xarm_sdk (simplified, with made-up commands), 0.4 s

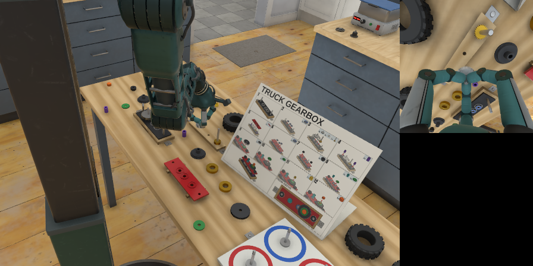R 326 365 60, 0 0 -100, -94 -35 0, 3, tips 0 -11 135, 9 5 136, -8 4 135. Base. Camera -57 -584 836, 29 72 -63, 94 -33 5
arm.set_servo_cartesian([326.4, 364.9, 59.5, -179.9, 0.0, -69.7])
arm.set_gripper_position(17)
arm.move_thumb(0.0, -10.6, 135.2)
arm.move_index(8.5, 4.9, 135.9)
arm.move_middle(-7.8, 4.5, 135.3)
base.move(0.0, 0.0, 0.0)

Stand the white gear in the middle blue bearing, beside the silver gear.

arm.set_servo_cartesian([246.5, 414.3, 67.8, -179.9, 0.1, -56.8])
arm.set_gripper_position(0)
arm.move_thumb(0.0, -5.7, 131.8)
arm.move_index(-0.1, -0.1, 129.1)
arm.move_middle(-0.2, 0.8, 129.7)
